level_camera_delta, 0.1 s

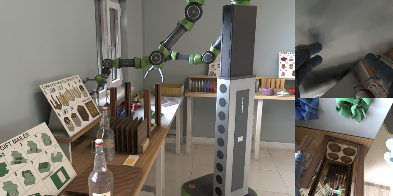R 56 330 2279, -22 91 -36, 98 21 -6, 126, tips 0 -75 145, 12 74 146, -12 74 146. L -429 348 1914, -83 49 -26, 47 87 14, 69, tips 0 43 145, 12 -42 146, -12 -43 146. Base. Camera 1414, 0 21 98, 100 1 0

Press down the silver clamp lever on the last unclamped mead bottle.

R500500500t500500500i500500500m500500500 L500519500500500500501t500500500i500500500 B500500500
